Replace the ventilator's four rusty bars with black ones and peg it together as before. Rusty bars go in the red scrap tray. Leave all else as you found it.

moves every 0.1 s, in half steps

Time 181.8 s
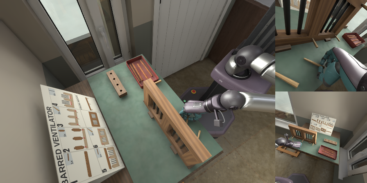C558 R556671309493599484408500539000t518535606i519554608m507544571r490540563l479539557e674622298

R501478502m500500497r500500497l501501498
R501476502m500500497l501501498
R501482502m500500497r500500497l501501498
Rm500500497l500500498
hold
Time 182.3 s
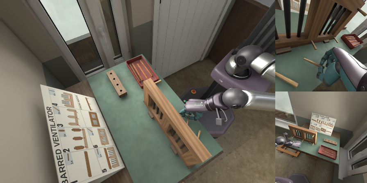C558 R556668309493599484408500539000t518535606i519554608m507544567r491540559l479540554e674620299

Rm500501498r499501498l500501498
hold
hold
R497472505502514506500
R495446506506526513500e508544500
R495426506509536518500
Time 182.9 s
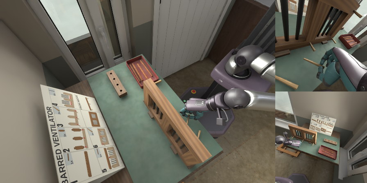C558 R555664309489598486410497544000t518535606i519554608m507545565r490541557l479541552e674623299

R495420506512540519500
R493418506512542519500
R493418506513542521500
R493418506513542521500e467542487
R493418504512542519500e462538484
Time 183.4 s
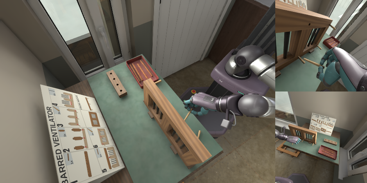C558 R554647311473596500429480567000t518535606i519554608m507545565r490541557l479541552e672633297

R490420503512542519500e449528482
R485420500512540519500e444518481
R473416493509532516500e433496478
R463414488507522510500e431472479
R468434491e449468484
